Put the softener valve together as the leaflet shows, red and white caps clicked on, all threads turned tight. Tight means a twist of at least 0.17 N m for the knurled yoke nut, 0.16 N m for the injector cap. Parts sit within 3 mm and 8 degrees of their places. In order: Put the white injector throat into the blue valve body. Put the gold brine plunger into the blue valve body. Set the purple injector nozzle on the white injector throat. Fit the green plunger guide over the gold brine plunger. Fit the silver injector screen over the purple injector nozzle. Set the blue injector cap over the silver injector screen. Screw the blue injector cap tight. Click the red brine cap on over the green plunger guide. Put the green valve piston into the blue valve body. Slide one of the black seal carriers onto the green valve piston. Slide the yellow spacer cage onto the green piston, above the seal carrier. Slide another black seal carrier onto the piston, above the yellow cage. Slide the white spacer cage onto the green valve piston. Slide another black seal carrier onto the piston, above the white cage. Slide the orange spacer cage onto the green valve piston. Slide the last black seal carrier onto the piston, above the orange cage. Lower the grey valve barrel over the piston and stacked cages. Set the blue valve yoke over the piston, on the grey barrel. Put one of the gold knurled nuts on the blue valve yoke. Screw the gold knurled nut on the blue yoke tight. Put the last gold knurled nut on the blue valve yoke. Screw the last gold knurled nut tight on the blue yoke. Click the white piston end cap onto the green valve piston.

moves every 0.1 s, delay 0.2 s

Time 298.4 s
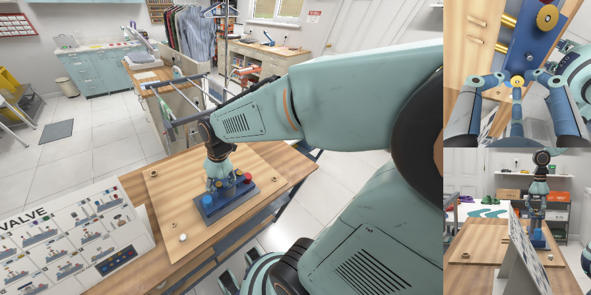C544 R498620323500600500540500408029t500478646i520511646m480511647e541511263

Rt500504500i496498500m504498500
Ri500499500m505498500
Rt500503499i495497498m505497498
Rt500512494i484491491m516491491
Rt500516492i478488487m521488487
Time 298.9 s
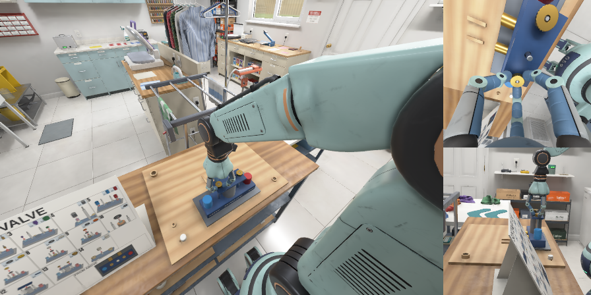C544 R498619323500600500539500408021t500481646i517510647m484509647e541511263

hold
Rm519489488
Rm519490488
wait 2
R501499500500522500500
R501499500500545500500
R500499500500554500500t500516492i479488487m520489487
R500499500500555500500t500518491i476488485m522486485
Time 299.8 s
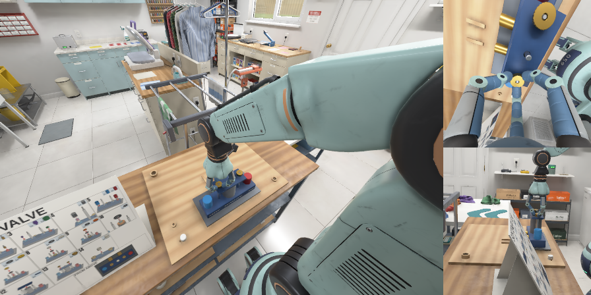C544 R498620323500600500536500407019t500483646i516509646m485508646e541511263

R500499500500555500500t500520489i473487482m524484483
R500499500500555500500t500521488i472486481m525483481
R500499499500554500500
R500499499500554500500i472487481
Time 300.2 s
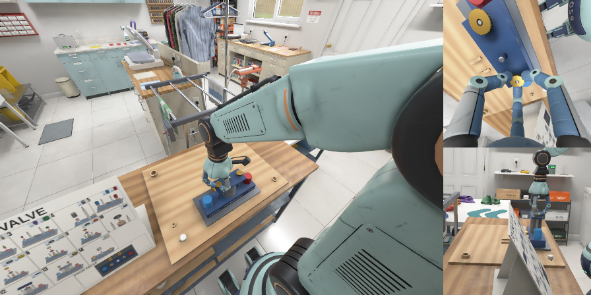C544 R498620323499600500449500414018t500483646i516508646m486509646e541511263

R500499500500554500500
R500499500500551500500
R500499499500540500500
R500499499500528500500t500518490i474489484m522484484
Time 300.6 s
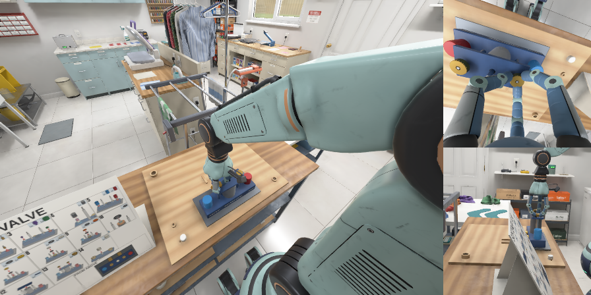C544 R498620323499600500402499478018t500483646i516508646m486509646e541511263

R500499499500521500500t500515492i478491487m518486487
R500499499500520500500t500518491i475490485m521484485
R500499499500520500500t500515492i478492487m518486487
R500499499500520500500t500518491i475490485m521484485
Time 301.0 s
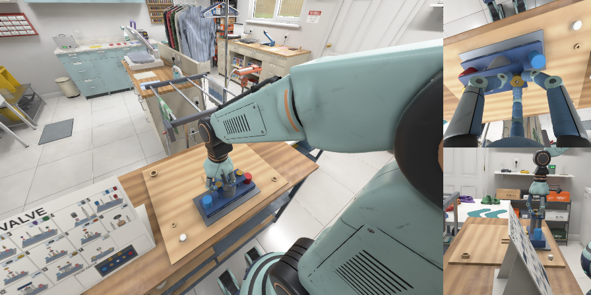C544 R498620323499600500402499522018t500483645i516508646m486509646e542511263

R500499499500520500500t500520489i473489482m523482482
R499499499500520500500t500521488i472489481m524481481
R499499499500520500500m524480481
R499499500500520500500i472490482
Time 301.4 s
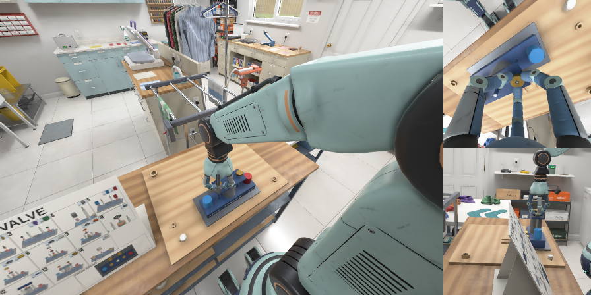C544 R498620323500600500413499550018t500483645i515507646m486510646e542511263

R499499500500520500500
R499499500500520500500
R499499500500515500500i471492482m522478481
R499499500500509500500
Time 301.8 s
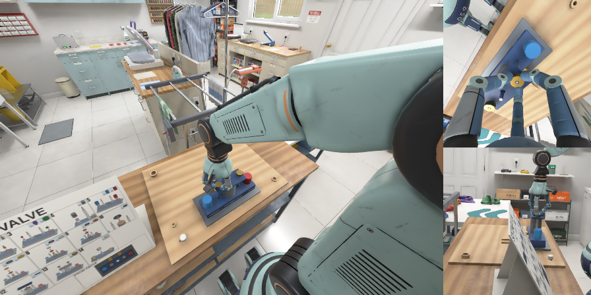C544 R498620323500600500434500576018t500483645i516506645m487511646e541511263

R499499500500507500500i470493482m521476481
R499499500500507500500
R499499500500507501500i469494482m521475481
R499499500500507501500
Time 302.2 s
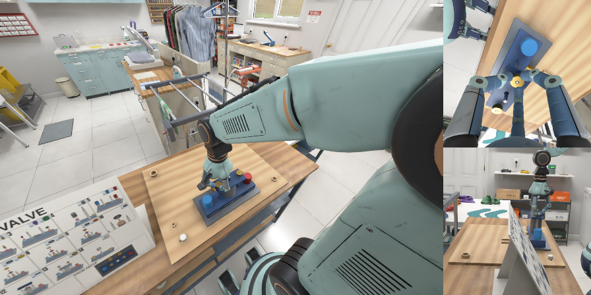C544 R498620323500600500447500585018t500483645i516506645m487511646e541511263

R500500500500499500500
Rt501521488i469495482m520474480
hold
R500500500500501500500
